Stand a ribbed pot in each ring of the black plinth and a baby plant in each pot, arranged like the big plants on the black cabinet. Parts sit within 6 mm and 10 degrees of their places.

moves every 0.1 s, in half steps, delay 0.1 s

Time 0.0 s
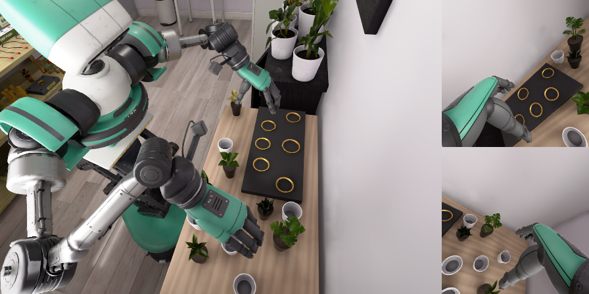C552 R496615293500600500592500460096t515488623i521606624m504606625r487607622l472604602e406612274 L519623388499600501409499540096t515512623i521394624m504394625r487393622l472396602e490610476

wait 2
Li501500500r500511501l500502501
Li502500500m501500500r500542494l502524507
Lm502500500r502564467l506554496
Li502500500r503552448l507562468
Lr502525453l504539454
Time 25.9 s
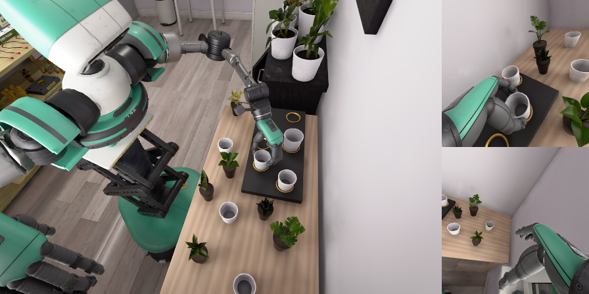C552 R435590275508599512585500447096t515488623i521606624m504606625r487607622l472604602e337586284 L525664365476594476428500569048t515486624i524423625m506424625r490458556l478458551e489618474

L500498500t500489499i499506500m501505499r500499500
Lt500496500i500502500m500502500
Lt500501500i500499500m500499500r500501500
L500498500t500501500r500501500
Lt500501500i500498500m500498500
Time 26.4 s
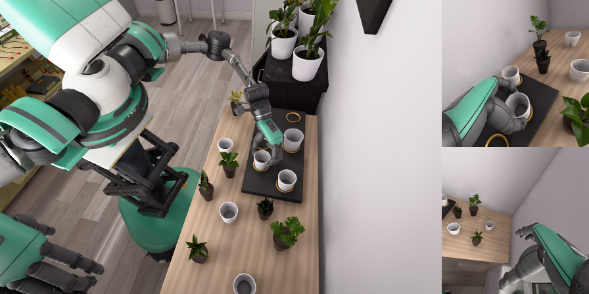C552 R434590275508599512585500447096t515488623i521606624m504606625r487607622l472604602e337586284 L525664365476594476428500569050t515488624i524422625m506423626r490458556l478458550e489618474

L500496500t500502500i500498500m500498500
L500494500t500505500i500494500m500493500r500500501l500501501
L500492500t500508500i500491500m500490500r500502503l500501503
L500480500t500506500r500501506l501503504
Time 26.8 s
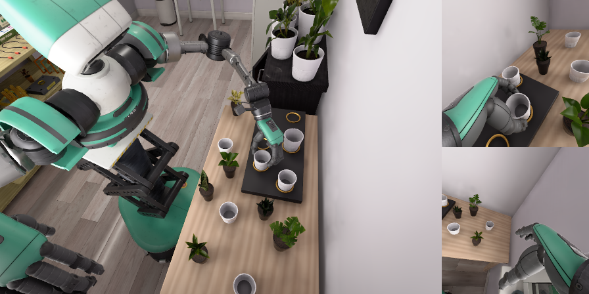C552 R434589275508599512585500447096t515488623i521606624m504606625r487607622l472604602e337586284 L525663365476594476428500569058t515491624i524417625m506418625r491458556l478459551e489618474

L498466499500502500500t500503500r500501504l501502506
L496452494501506496500r500500503l500501503
L490444486505510493500r500500502l500500502
L479436465508516490500l500500502e521474465
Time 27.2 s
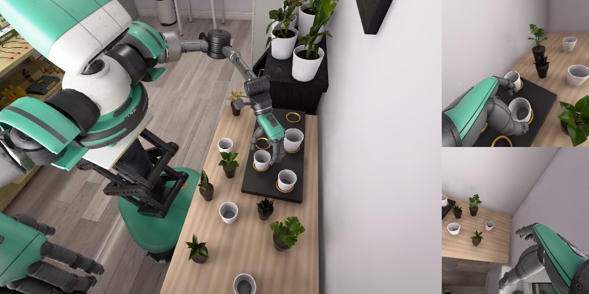C552 R434589275508599512585500447096t515488623i521606624m504606625r487607622l472604602e337586284 L525656365477595477430501571069t515495624i524412625m506412625r491460562l478461556e490616474

L467436445510522489500r499500502e529472444
L455452424511528487500r499500502e530480424
L449472411512528485500r500500502l501500502e528484412
L446490404510528484500r500500502
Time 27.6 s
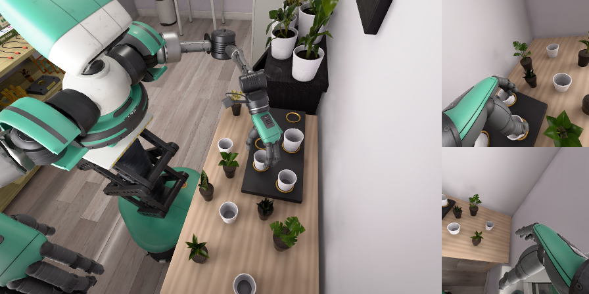C552 R434589275508599512585500447096t515488623i521606624m504606625r487607622l472604602e337586284 L518645353482598487443500582069t515495624i524412625m506411625r490460564l478461558e495612464

L446504404510528484500r500500502
L448520404508526484500
L450532409505524485500
L452544421503522486500
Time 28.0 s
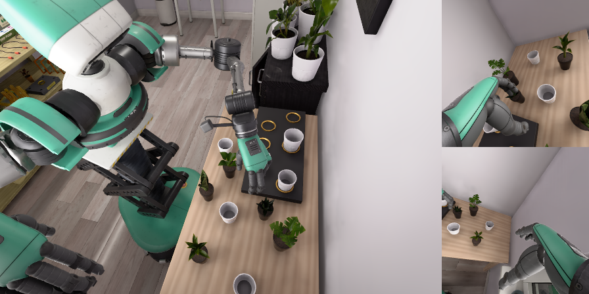C552 R434590275508599512585500447096t515488623i521606624m504606625r487607622l472604602e337586284 L507647333492600497459499591069t515495624i524412625m506411625r490460566l479461560e498611444

L457550437502520488500e492510440
L466548458502514490500
L474536478500510494500
L486520493
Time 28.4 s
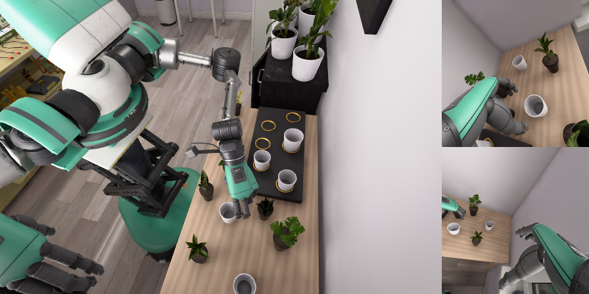C552 R434590275508599512585500447096t515488623i521606624m504606625r487607622l472604602e337586284 L499656321499600500471500596069t515495624i524411625m506411625r490460566l479461560e497613430

L494506498
L500500500
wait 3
L502498501
L501498503
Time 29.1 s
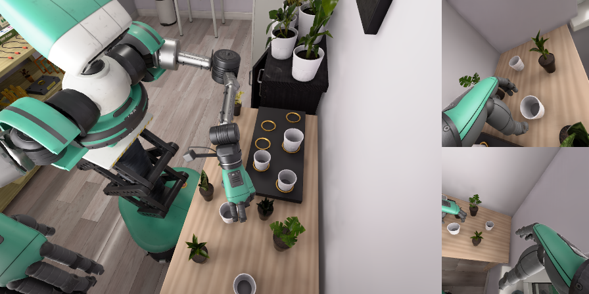C552 R434590275508599512585500447096t515488623i521606624m504606625r487607622l472604602e337586284 L498658321499600499473500596069t515495624i524411625m506411625r490460566l479461560e496614429

hold
hold
hold
L492512497501500498500
L487528495
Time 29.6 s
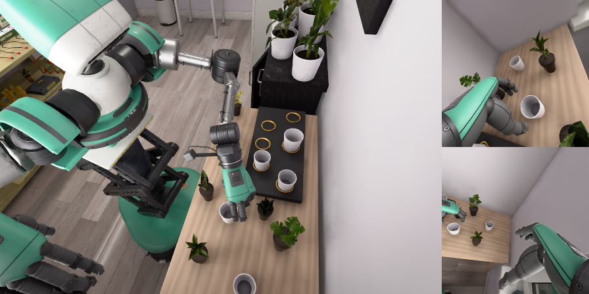C552 R434590275508599512585500447096t515488623i521606624m504606625r487607622l472604602e337586284 L498658321500600499473500596069t515495624i524411625m506411625r490460566l479461560e496614430

L482540496
L484542496
L488538498
L494528498
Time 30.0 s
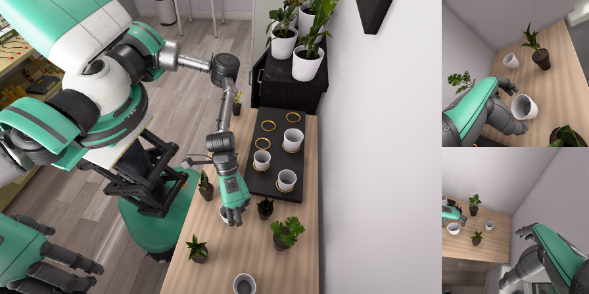C552 R434590275508599512585500447096t515488623i521606624m504606625r487607622l472604602e337586284 L495666320500600500473500596069t515495624i524411625m506411625r490460566l479461560e496617429

L496516501
L497506501
hold
hold
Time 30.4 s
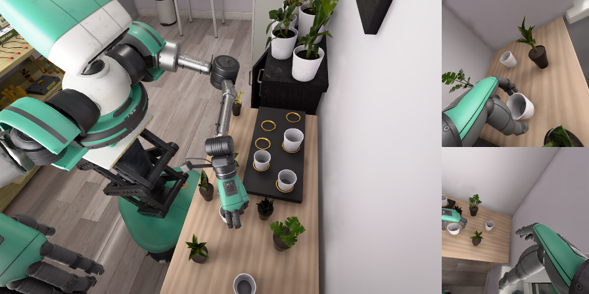C552 R434589275508599512585500447096t515488623i521606624m504606625r487607622l472604602e337586284 L494669320500600500473500596069t515495624i524411625m506411625r490460566l479461560e495619429

L501500498t500497500i500503500m500503500
L501502498t500491500i500508500m500508500
Lt500488500i500512500m500512500
Lt500488500i500512500m500512500
Lt500501500i500504500m500504500
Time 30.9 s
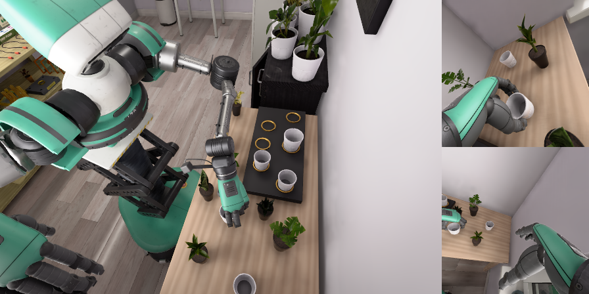C552 R434590275508599512585500447096t515488623i521606624m504606625r487607622l472604602e337586284 L495670320500600500473500596051t515487624i524420625m506421626r490460566l479461560e495620428

L500498500t500496500r500500499l500500499
L502484501t501490499i499503500m500501499r500500497l500500498
L503466503t501484498i499504499m500504498l501500497
L511444517t501487498i499505499m500505498r500500497e510470514
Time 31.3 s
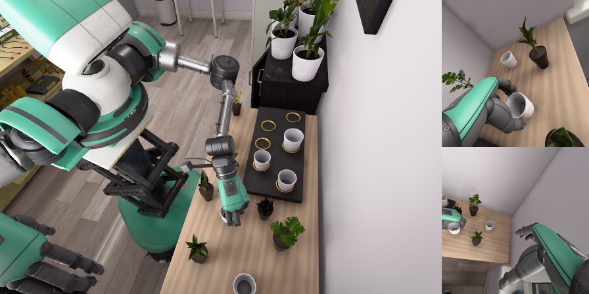C552 R434590275508599512585500447096t515488623i521606624m504606625r487607622l472604602e337586284 L495668320500600500473500596049t515486624i524421626m506422625r490460564l479461558e495619428

L523430532t501486498i499510499m500509498r500500497l501499497e512462530
L538428552
L549436569r500500497l500500498
L556446580t500485498i499509499m500507499r500500497l500500498
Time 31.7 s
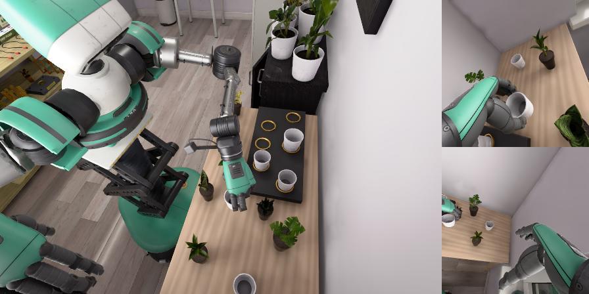C552 R434590275508599512585500447096t515488623i521606624m504606625r487607622l472604602e337586284 L500654328501600499473501596048t515485624i524422626m506423625r490460561l479460555e497613434

L557454584502500501500
L555462588i499508499r500499497l500499498
L553468589e494486576
L549476592e488486581
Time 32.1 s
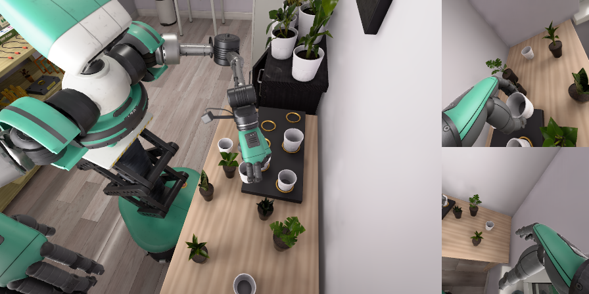C552 R434590275508599512585500447096t515488623i521606624m504606625r487607622l472604602e337586284 L512646345500600500473500596048t515485624i524422626m506423625r490459558l479460553e498610450

L548482596t502485498r500499499l500499499e483490581
L547490600e477494581
L542502600
L538514601t501485498r499499499l500499499
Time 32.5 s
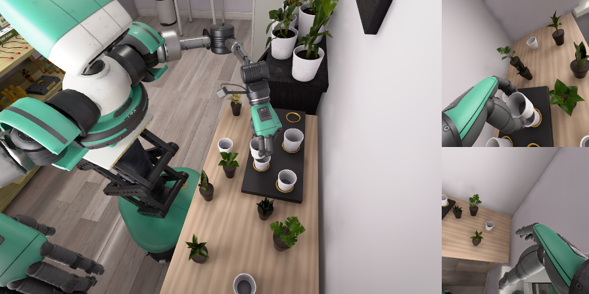C552 R434590275508599512585500447096t515488623i521606624m504606625r487607622l472604602e337587284 L522643365500600500473500596048t515485624i524422626m506423625r490458557l478459552e494608467

L532526599
L526542586
L522554570
L512554543
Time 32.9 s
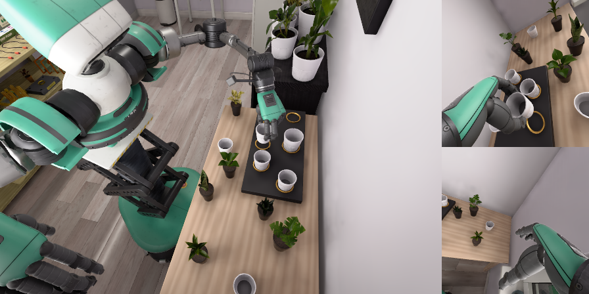C552 R434589275508599512585500447096t515488623i521606624m504606625r487607622l472604602e337586284 L528649384500600500473500596048t515485624i524422626m506423625r490458556l478458551e487609482

L505544521
L501524504
L500508500
hold
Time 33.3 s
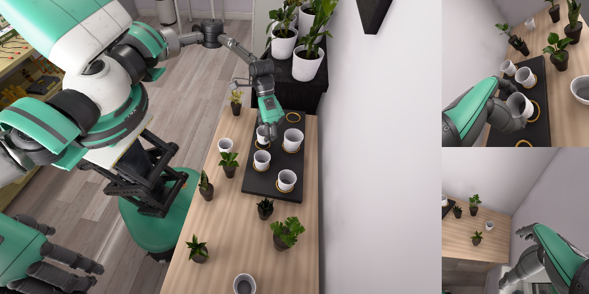C552 R434590275508599512585500447096t515488623i521606624m504606625r487607622l472604602e337586284 L529657389500600500473500596048t515485624i524422626m506423625r490458556l478458551e484611486

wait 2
L499512502
L497526503
L497534503
L497528501
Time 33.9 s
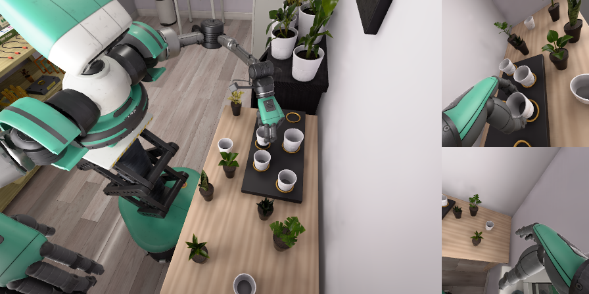C552 R434590275508599512585500447096t515488623i521606624m504606625r487607622l472604602e337586284 L529660389500600500473500596048t515485624i524422626m506423625r490458556l478458551e484612486

L500518500
L500506500
hold
hold
